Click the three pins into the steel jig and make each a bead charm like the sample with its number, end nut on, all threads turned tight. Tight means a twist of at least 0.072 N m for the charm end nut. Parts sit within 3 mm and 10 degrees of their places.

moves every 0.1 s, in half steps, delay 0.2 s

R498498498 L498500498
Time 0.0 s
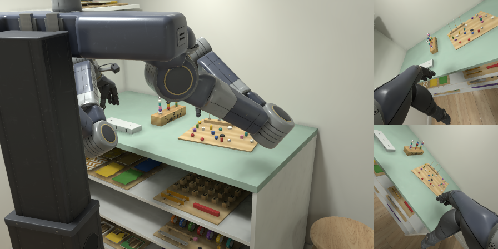C521 R512596542500600500527500596096t515488623i521606624m504606625r487607622l472604602e553585468 L425605576500600500473500404096t515512623i521394624m504394625r487393622l472396602e432605499

hold
Ri501500500r500489501l500498501
Ri502500500m501500500r500458494l502476507 L498498498
Ri502500500m502500500r502437467l506446496
Rm502500500r503450448l507439468
Rl505462455
Rl501489465
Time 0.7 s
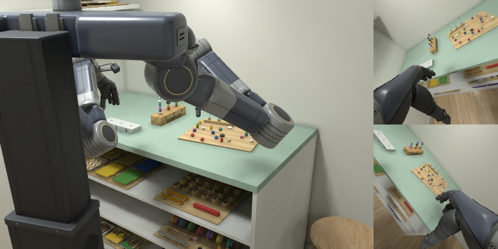C521 R512596542500600500527500596096t515488623i523605624m505606625r488562613l474576609e553585468 L425605576500600500473500404096t515512623i521394624m504394625r487393622l472396602e432605499

Rl500500486
Rt500501500i500498501m500499500r500500495l500501494
R498496498t500509501i500488501m500491500
R498494498t500511501i500486501m500488500
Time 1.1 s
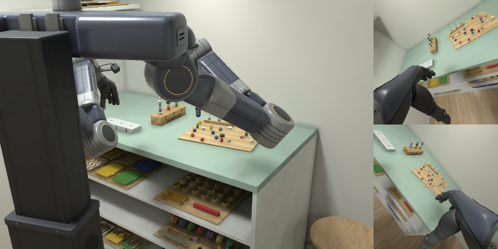C521 R512596542500600500527500596096t515488623i523606624m506606625r490540571l478538563e553585468 L425605576500600500473500404096t515512623i521394624m504394625r487393622l472396602e432605499

R498494498t500514501i501489500m500488500
Rt500512500i501490500m500488500
Rt500513500i500489500m500488500
R498498498t500513500i500489500m500488500
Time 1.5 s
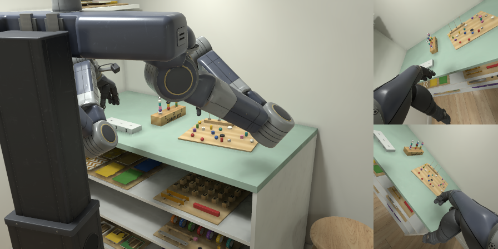C521 R512595542500600500527500596079t515499624i523591626m506595625r490540566l478539560e553584469 L425605576500600500473500404096t515512623i521394624m504394625r487393622l472396602e432605499

Rt500512500i500489500m500488500
Rt500510500i500488500m500488500
Rt500509500i500487500m500488500
R495498497t500509500i500488500m500488500
